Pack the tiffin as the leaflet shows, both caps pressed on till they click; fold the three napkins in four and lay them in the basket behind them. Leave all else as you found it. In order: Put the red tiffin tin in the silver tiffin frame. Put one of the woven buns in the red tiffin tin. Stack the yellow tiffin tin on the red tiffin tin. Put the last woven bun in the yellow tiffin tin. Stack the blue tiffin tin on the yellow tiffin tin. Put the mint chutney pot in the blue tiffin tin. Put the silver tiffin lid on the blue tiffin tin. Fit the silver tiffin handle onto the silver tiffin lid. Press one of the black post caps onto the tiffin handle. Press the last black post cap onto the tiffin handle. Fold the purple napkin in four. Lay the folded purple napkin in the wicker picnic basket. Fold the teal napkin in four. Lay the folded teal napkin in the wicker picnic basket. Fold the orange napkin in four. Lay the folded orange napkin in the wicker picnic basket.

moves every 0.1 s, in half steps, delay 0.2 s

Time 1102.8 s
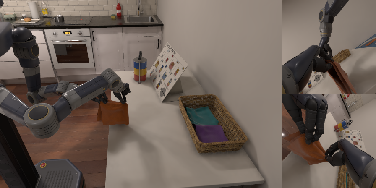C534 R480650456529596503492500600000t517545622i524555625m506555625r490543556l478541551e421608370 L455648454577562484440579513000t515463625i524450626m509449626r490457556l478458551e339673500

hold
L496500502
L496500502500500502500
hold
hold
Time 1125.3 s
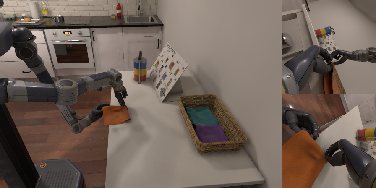C534 R474683495536590476476534591000t517545622i524555625m506555625r490543556l478541551e422613422 L449686492585451478479507402011t515466624i524440625m507440625r490460565l479461559e357671516

L492500503502500500500t500503500i500497500m500497500
L488500501504500500500
L484500499504500502500
L480500496506500502500
L480500498506500502500t500501500i500499500m500499500e478504502
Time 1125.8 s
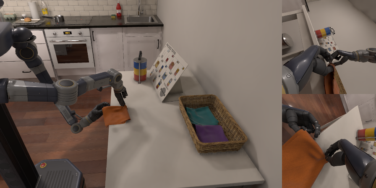C534 R474683495536590476476534591000t517545622i524555625m506555625r490543556l478541551e422613422 L448687493585452478479508403021t515471624i524435625m507435625r490460566l479461559e355671516

L480500498508500503500
L482498499510500503500t500502500i500499500m500499500
L482496499510502503500e470502500
L482496499512502501500i500499500m500499500e477500508
L482496499512502501500e490496519
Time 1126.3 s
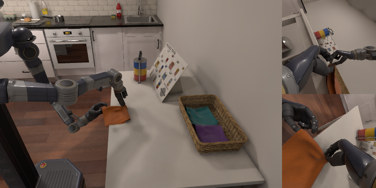C534 R474684495536590476476534591000t517545622i524555625m506555625r490543556l478541551e422613422 L444688492586456475479514403023t514472624i524434625m507434625r490460566l479461559e347672515

L484496499510502503500e500494528
L488496501506500502500
L492498499504500500500
L494498498
L496498500
